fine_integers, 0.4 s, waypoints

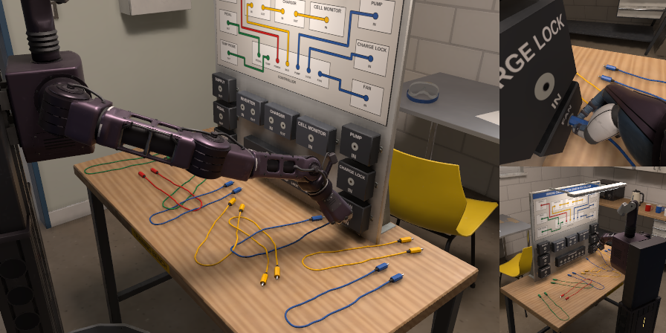R 709 -278 878, 48 47 -74, 28 -88 -37, 1, tips 12 31 104, 13 51 106, 6 38 53, -9 36 47, -18 35 43. Base. Camera 70 -1192 1568, 34 83 -45, 93 -37 0
70908,-27806,87784,-25631,-2260,-7734,100,1183,3078,10358,1285,5093,10609,555,3782,5285,-859,3639,4689,-1830,3476,4291,0,0,0

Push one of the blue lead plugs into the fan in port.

70948,-27757,87729,-25557,-2188,-7848,0,1292,3268,10262,1336,4793,10510,551,3786,5283,-905,3594,4633,-1770,3393,4356,12,9,10
